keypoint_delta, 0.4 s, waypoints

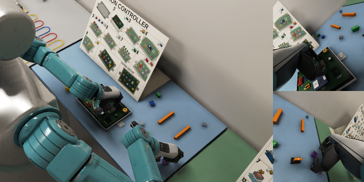R 118 1098 560, 3 100 1, 100 -3 6, 23, tips 16 21 106, 17 73 107, 6 43 75. L -83 1090 790, 3 100 -1, -75 1 -66, 4, tips 17 -32 107, 18 -58 109, 6 -45 63. Base. Camera 1917, 1 78 63, 100 -1 0

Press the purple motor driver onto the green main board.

R500500501501501498501501498t500499500i499500500m500500500 L500504506504500503497500498t500493495i501508496m500500500 B500500500
